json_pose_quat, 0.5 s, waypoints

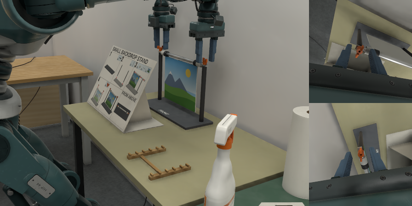R 588 -129 234, 0 0 -100, -100 2 0, 41. L 587 157 236, 2 -1 -100, 17 -99 2, 41. Base. Camera -153 -1073 465, 48 82 -31, 87 -50 2
{"right": {"position": [0.588, -0.129, 0.234], "rotation": [0.002, -0.700, 0.714, 0.000], "gripper": 0.041}, "left": {"position": [0.587, 0.157, 0.236], "rotation": [0.007, 0.996, 0.083, 0.009], "gripper": 0.041}, "base": [0.000, 0.000, 0.000]}

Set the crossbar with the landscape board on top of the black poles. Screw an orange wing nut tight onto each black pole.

{"right": {"rotation": [0.000, -0.970, 0.245, -0.001]}, "left": {"position": [0.587, 0.157, 0.235], "rotation": [0.009, 0.805, 0.593, 0.002]}}
